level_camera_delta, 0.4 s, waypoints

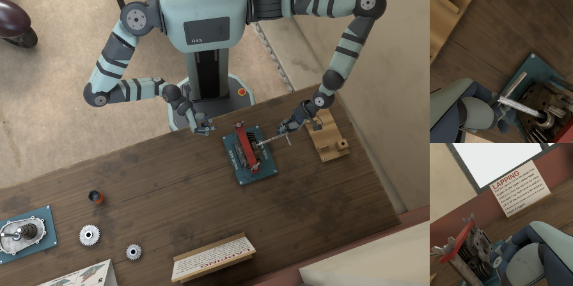R -28 1234 457, 97 17 -16, -16 1 -99, 0, tips 17 37 67, 15 40 104, 5 37 62, -8 34 55. L 191 1209 430, -91 29 -30, -29 -96 -4, 0, tips 12 -52 97, 18 -36 103, 4 -24 95, -9 -37 46. Base. Camera 1335, -2 95 31, 100 2 0

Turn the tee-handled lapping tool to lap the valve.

R501500500500500500500t500500500i500499500m500500500r500500500 L505492493602467533500t506480485i496514491m500501499r500500500 B500500500
